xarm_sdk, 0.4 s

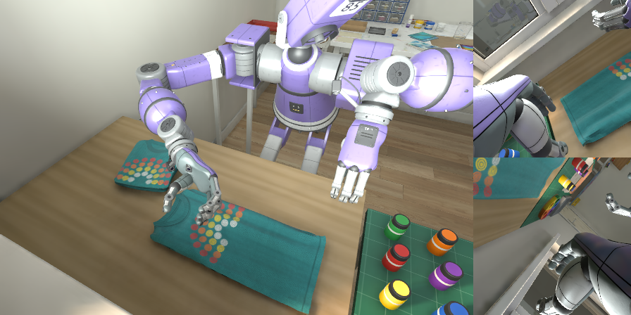R 683 -48 986, 98 20 4, -19 97 -18, 52, tips 15 14 125, 21 80 126, 4 80 125, -13 80 121. L 480 208 987, 0 0 -100, -100 -1 0, 53, tips 15 -13 124, 21 -80 125, 4 -81 125, -13 -81 122. Base. Camera 912 176 1404, -66 -33 -67, -44 90 -1
right.set_servo_cartesian([683.1, -48.1, 986.4, -77.2, 79.6, -65.8])
right.set_gripper_position(456)
right.move_thumb(15.4, 13.5, 124.5)
right.move_index(21.0, 80.0, 125.6)
right.move_middle(3.9, 80.1, 125.1)
right.move_ring(-12.7, 80.5, 121.3)
left.set_servo_cartesian([479.6, 207.5, 987.1, 179.9, 0.0, -89.7])
left.set_gripper_position(465)
left.move_thumb(15.2, -12.9, 124.0)
left.move_index(21.1, -80.2, 125.4)
left.move_middle(4.1, -80.7, 125.1)
left.move_ring(-12.6, -81.0, 121.6)
base.move(0.0, 0.0, 0.0)

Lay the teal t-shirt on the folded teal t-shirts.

right.set_servo_cartesian([679.9, -54.6, 940.0, -210.7, 55.5, -206.9])
right.set_gripper_position(459)
right.move_thumb(15.5, 13.6, 124.6)
right.move_index(21.0, 80.0, 125.7)
right.move_middle(3.4, 80.6, 125.5)
right.move_ring(-13.3, 80.0, 122.0)
left.set_servo_cartesian([479.6, 207.5, 987.2, 179.9, 0.0, -89.7])
left.set_gripper_position(466)
left.move_thumb(15.1, -13.0, 124.0)
left.move_index(21.0, -81.0, 125.3)
left.move_middle(4.1, -80.8, 125.0)
left.move_ring(-12.9, -80.9, 121.3)
base.move(0.0, -0.2, 0.0)
